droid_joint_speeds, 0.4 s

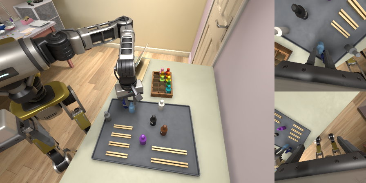R joints 115 11 -90 86 114 -96 76, 403 16 267, 0 0 -100, 0 -100 0, 110. L joints 78 89 -84 126 -93 86 14, 315 363 75, 0 0 -100, -40 -92 0, 26. Torso joints 375. Base. Camera 623 184 560, -54 38 -75, 62 79 -4

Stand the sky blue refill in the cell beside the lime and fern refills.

[0.00, 0.00, 0.00, 0.00, 0.00, 0.00, 0.00, 0.00, -0.05, -0.01, -0.03, -0.01, -0.05, -0.06, 0.01, 0.77, 0.000, 0.000, 0.000, 0.000]
